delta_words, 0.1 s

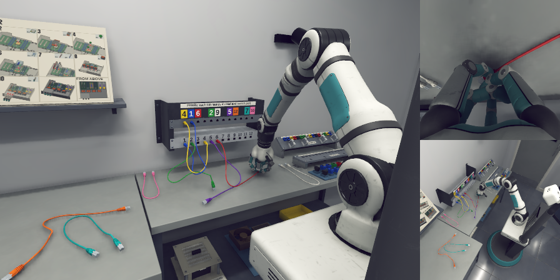R 248 431 985, 0 96 27, -70 -19 69, 5, tips 0 -3 138, -14 5 115, 6 10 138, -6 16 140, 20 7 90. Base. Camera 1308, 0 27 96, 100 -2 0

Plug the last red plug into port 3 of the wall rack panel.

R up 9 near 3 close 5t500518481i495502492m493490492r502486493l499499503
